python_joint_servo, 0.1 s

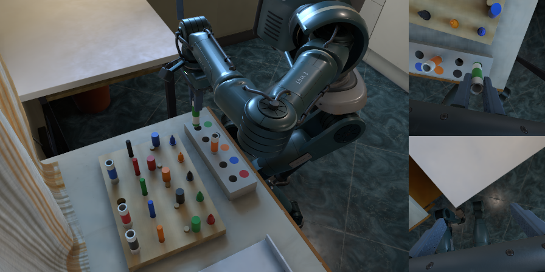R joints 109 51 -90 119 -72 97 -111, 372 -187 222, 0 0 -100, 0 -100 0, 110. L joints 95 56 -89 129 95 -92 95, 343 192 140, 0 0 -100, 36 -93 0, 19. Torso joints 244. Base. Camera 375 849 727, -6 -67 -74, -100 7 1
right.servo_j([1.902, 0.891, -1.567, 2.078, -1.260, 1.696, -1.934])
right.gripper.move(0.110)
left.servo_j([1.655, 0.975, -1.553, 2.258, 1.665, -1.609, 1.653])
left.gripper.move(0.019)
torso.move(0.244)
base.move(0.000, 0.000, 0.000)

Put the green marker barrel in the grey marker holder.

left.servo_j([1.641, 0.961, -1.562, 2.277, 1.646, -1.596, 1.686])
left.gripper.move(0.016)
